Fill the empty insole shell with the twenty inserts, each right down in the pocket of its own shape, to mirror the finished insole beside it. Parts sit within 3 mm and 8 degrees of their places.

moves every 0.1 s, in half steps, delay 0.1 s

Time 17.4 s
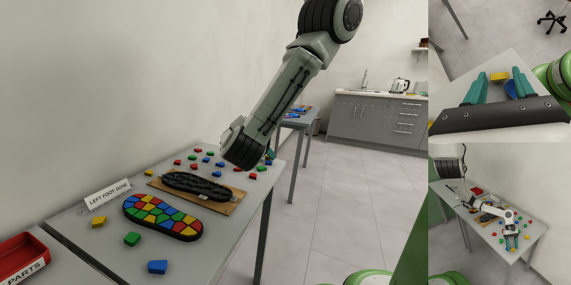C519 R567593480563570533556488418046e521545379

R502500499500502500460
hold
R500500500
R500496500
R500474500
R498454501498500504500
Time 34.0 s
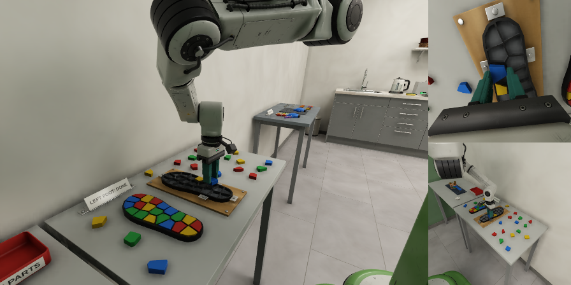C519 R500589414500600499443500418030e489480349

R500514500
R500516500
R500518500
hold
R502504499
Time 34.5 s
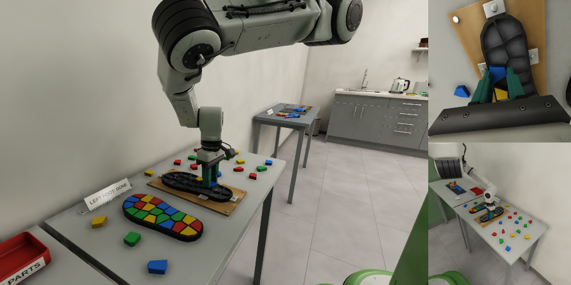C519 R500594414500600500442500418030e489484350

hold
hold
hold
R500500500502500499510
R500500500502500499505
hold
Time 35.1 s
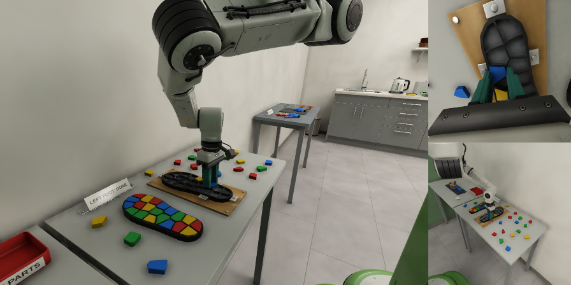C519 R500594414500600500443500418030e489484350

hold
hold
hold
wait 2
R500490500
R500474500
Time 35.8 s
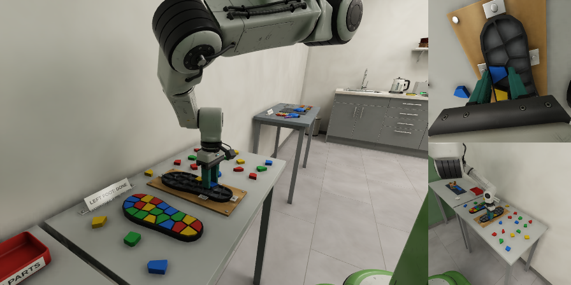C519 R500594414500600500443501418035e489484349

R509466511498490501500e495484503
R526472533500474500500e495510515
R547482561500456500500e492542530
R562486580500440500500
R570490589500432500500
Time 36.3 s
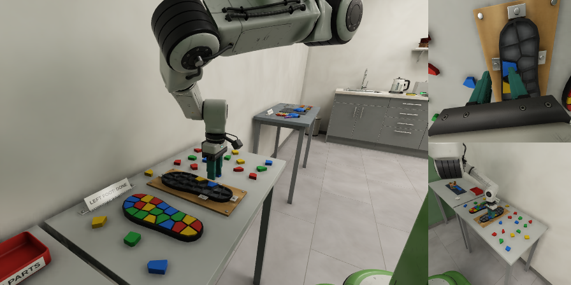C519 R505587421500600500458500409035e488485352

R572496593500428500500
R573502594500428500500e511604579
R573508594500428500500e520602588
R566518582500436500500e530594580
R550530563500450500500
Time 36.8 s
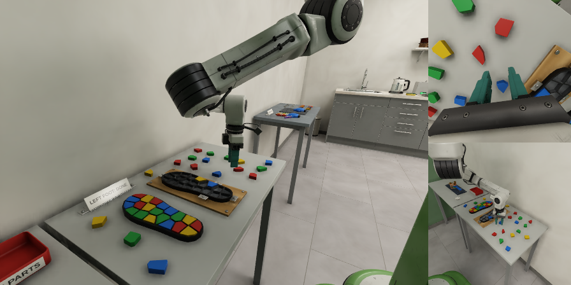C519 R523587445500600500519500402035e491511370

R532530539501468502500
R513516518501486502500
hold
R500500500500500500500
hold
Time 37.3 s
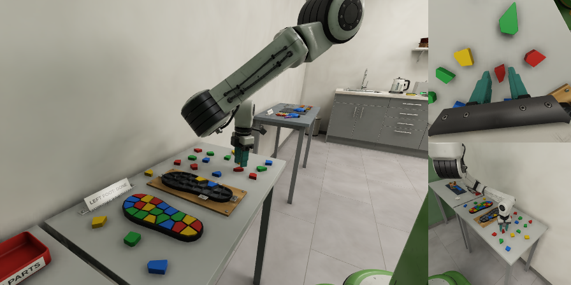C519 R531592454500600500544500410035e496523379

R500502500
R499516498
R499530498500500500465
R500526500
hold
hold
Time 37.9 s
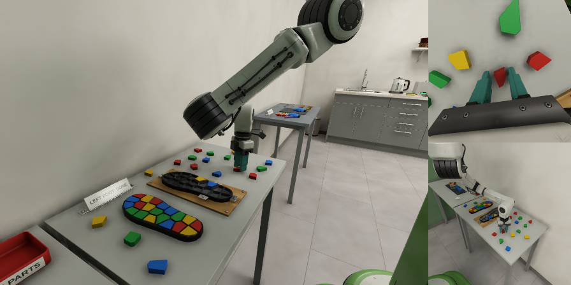C519 R531597454500600500544500410035e498525379

hold
hold
R500494500
R500476500
R496456498500502500500e484480500
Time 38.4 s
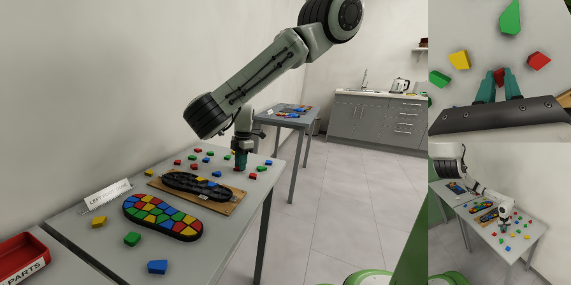C519 R531596454500600500544500410022e498525379

R474450487500514500500
R445458476500528500500
R416470463500540500500
R400482454500550500500
R391488450500554500500
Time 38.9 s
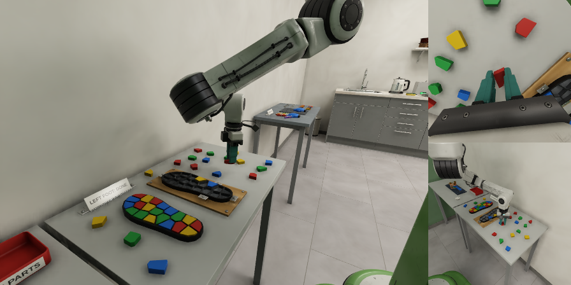C519 R518586448500600500522500403022e491513373

R388492449500556500500e480416449
R390496448500556500500
R390500448500556500500
R390504450500556500500
R388506449498556501500
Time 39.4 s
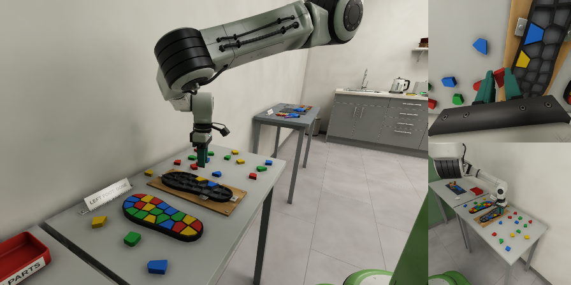C519 R489585435500600500473500404022e487494360

R388508449499556503500
R393510451501554502500e500480488
R414516459500544500500
R437518471500534500500
R467512487500520500500
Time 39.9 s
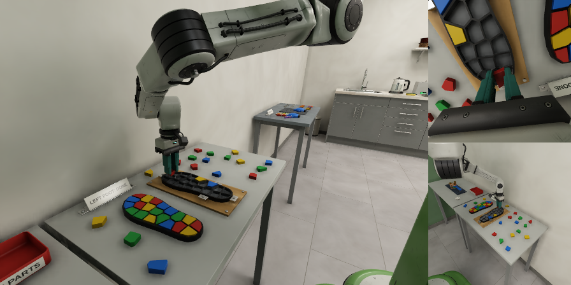C519 R463588423500600500434500425022e487488356

R488504495
hold
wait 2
R502502499
R502508499
R502512499
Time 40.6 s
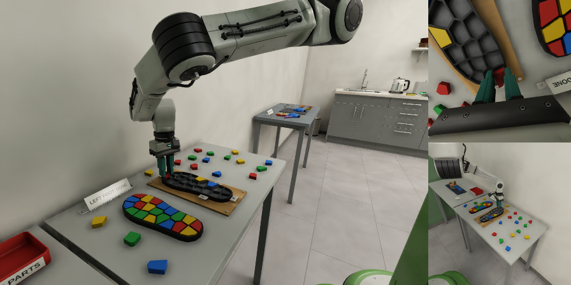C519 R460589422500600500430500429022e487489356

R500514500
R500516500
R500518500
R500512500
hold
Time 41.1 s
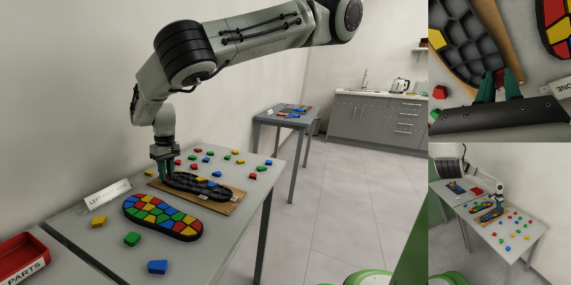C519 R460593422500600500430500429022e488492357

hold
R500500500500500500510
R500500500500500500505
hold
hold
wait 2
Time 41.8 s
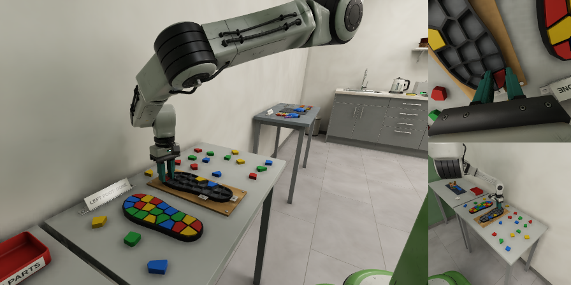C519 R460594422500600500430500429027e488492357

R500488500
R500466500
R488458511506494506517e497472490
R462466531514484517500e497480495
R434482554523472528500
R413492573530462540500
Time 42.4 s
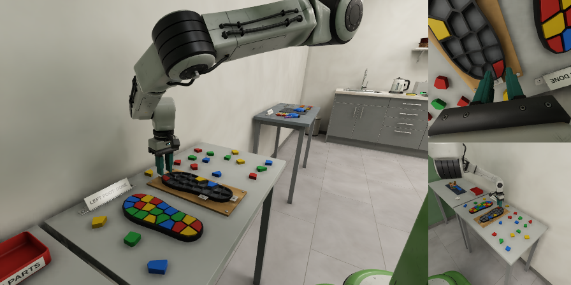C519 R457587424495600504434500425027e487488355

R413508573525460536500
R429526561513468523500e488536555
R454530540504480507500
R479516519501490502500
hold
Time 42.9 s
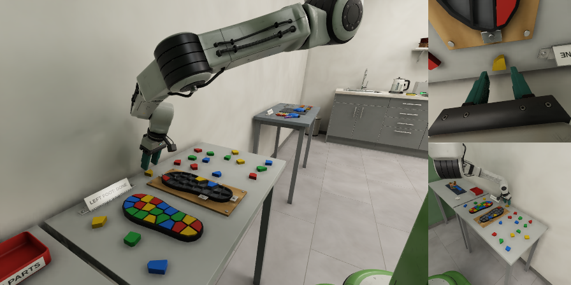C519 R438590440470594515457500410044e485496365

hold
hold
R500524500
R498542501500502500460
R501536502498502501460
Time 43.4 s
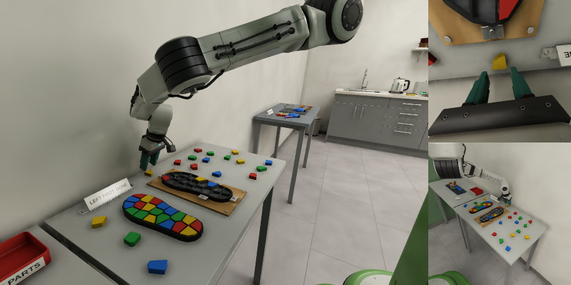C519 R437592441469594514459500409044e486497366

R500512500498500501460
hold
R500498500500500500464
hold
R500494500
